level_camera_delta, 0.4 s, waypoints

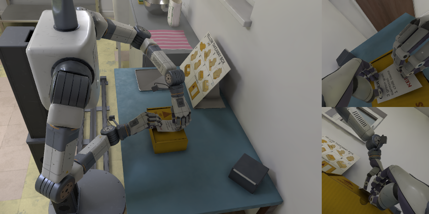R 48 857 848, 83 46 32, 43 -89 17, 20, tips 12 26 124, 21 62 126, 4 61 125, -13 62 122, -27 64 109. L 140 871 858, 0 100 1, -36 -1 93, 27, tips 15 -26 125, 21 -69 126, 4 -66 125, -12 -68 121, -28 -70 109. Base. Camera 1761, 5 67 74, 100 -8 0

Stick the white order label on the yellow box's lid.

R474498497500500501494t503506500i500500500m500499500r500500500l500500500 L500509504502500501505t500500500i500497501m500494502r500500500l500500500 B500500500
